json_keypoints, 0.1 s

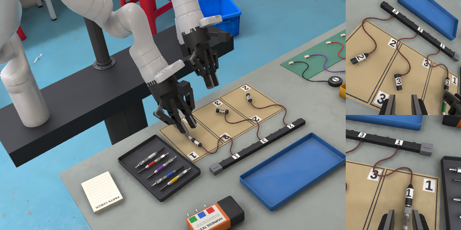R 542 -47 46, 54 9 -84, 16 -99 0, 24. L 489 90 93, 56 -14 -81, 33 -87 38, 22. Camera 1265 -492 794, -67 38 -64, 58 80 -14
{"right": {"points": [477.0, -57.0, 146.5, 538.2, -24.7, 46.0, 545.1, -68.6, 45.9]}, "left": {"points": [421.1, 106.4, 191.0, 495.6, 71.7, 101.1, 481.8, 107.9, 85.4]}}

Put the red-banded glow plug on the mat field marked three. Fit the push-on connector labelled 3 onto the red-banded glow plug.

{"right": {"points": [476.7, -77.1, 160.1, 537.1, -41.5, 61.2, 545.7, -74.7, 60.5]}, "left": {"points": [421.2, 100.9, 189.6, 495.6, 68.6, 98.8, 481.4, 105.0, 83.9]}}
